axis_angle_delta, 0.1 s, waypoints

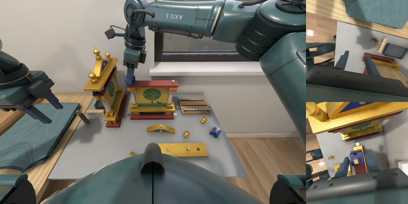R 483 95 260, -1 26 -96, 100 0 -1, 47. L 317 328 230, 0 0 -100, 100 1 0, 48. Base. Head 0 46. Camera 110 0 492, 70 0 -72, 0 -100 0

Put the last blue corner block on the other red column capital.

right position: -0.2 -0.1 3.1; rotation: 0.28 -0.92 0.29 0.5
left position: 0.0 0.0 0.0
base: 0.0 0.0 0.0
head: -0.3 0.0
